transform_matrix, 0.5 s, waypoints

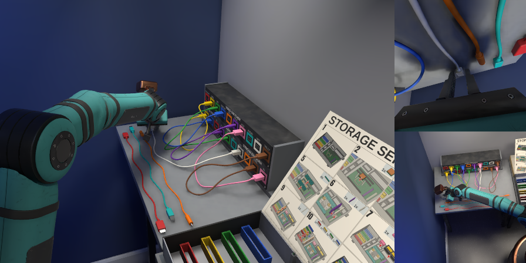R 982 72 19, 65 27 -71, -39 92 0, 24. Camera -97 -401 641, 85 23 -48, 27 -96 2
matrix: -0.656 -0.386 0.649 0.982 -0.275 0.923 0.271 0.072 -0.703 -0.001 -0.711 0.019; gripper: 0.024

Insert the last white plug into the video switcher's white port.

matrix: -0.657 -0.378 0.652 0.982 -0.262 0.926 0.272 0.072 -0.706 0.008 -0.708 0.014; gripper: 0.000
